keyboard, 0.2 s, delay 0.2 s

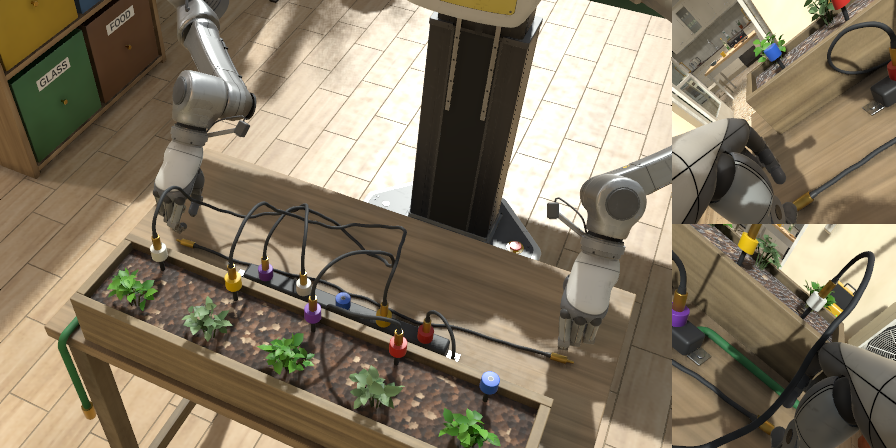R -263 1040 997, -2 100 -2, -37 -3 -93, 12, tips 16 31 122, 18 71 124, 7 47 80, -11 43 71. L 379 1039 747, 1 100 -4, 35 3 94, 11, tips 16 -31 122, 18 -71 124, 7 -47 80, -11 -44 71. Base. Camera 1097, 1 72 69, 100 -1 0

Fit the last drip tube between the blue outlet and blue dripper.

R> d1 f16 s4 L> a2 f16 s3
